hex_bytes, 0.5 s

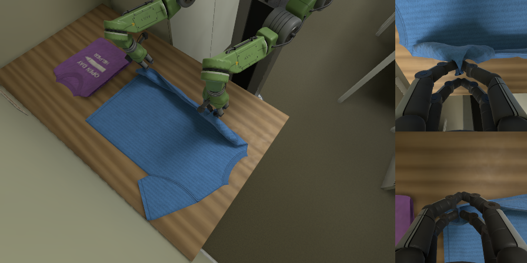R -236 747 700, 21 94 27, 78 0 -62, 0, tips 18 -3 147, 18 6 148, -18 4 145, -18 -12 145. L 82 692 417, 10 99 10, -73 0 68, 0, tips 18 4 147, 18 -12 146, -18 -4 148, -18 5 147. Base. Camera 1576, 1 91 41, 100 -1 0

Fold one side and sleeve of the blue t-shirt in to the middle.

6C3800818800800800FFF800800800800800800800800800800800800A6D7B88B981D7D08F0FFF80178C78D80089076780088F74B80076E74A800800800
